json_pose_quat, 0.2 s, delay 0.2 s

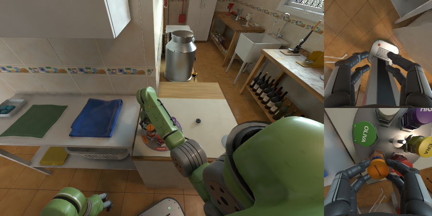R 505 -160 126, 0 0 -100, -73 -69 0, 32, tips 19 -23 146, 18 24 146, -18 25 146, -18 -24 146. L 242 188 76, 0 0 -100, 36 -93 0, 40, tips 18 28 147, 18 -28 146, -18 -28 146, -18 28 147. Base. Camera 100 -35 751, 61 -30 -73, -45 -89 0
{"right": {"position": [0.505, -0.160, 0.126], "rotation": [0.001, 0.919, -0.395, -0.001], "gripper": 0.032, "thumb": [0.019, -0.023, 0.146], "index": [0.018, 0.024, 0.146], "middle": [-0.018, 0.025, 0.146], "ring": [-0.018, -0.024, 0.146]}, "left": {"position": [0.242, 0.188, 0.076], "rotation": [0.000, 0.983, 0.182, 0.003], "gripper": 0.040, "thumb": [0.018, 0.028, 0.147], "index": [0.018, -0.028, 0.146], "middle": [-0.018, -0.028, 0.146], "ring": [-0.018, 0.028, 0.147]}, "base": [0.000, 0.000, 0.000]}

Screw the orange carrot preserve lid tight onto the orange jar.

{"right": {"position": [0.506, -0.160, 0.125], "rotation": [0.002, 0.919, -0.395, 0.000], "gripper": 0.017, "thumb": [0.018, -0.003, 0.137], "index": [0.020, -0.008, 0.132], "middle": [-0.016, -0.006, 0.133], "ring": [-0.016, 0.009, 0.131]}, "left": {"position": [0.244, 0.188, 0.075], "rotation": [0.000, 0.983, 0.182, 0.002], "index": [0.018, -0.028, 0.147], "middle": [-0.018, -0.028, 0.147]}, "base": [0.000, 0.000, 0.001]}
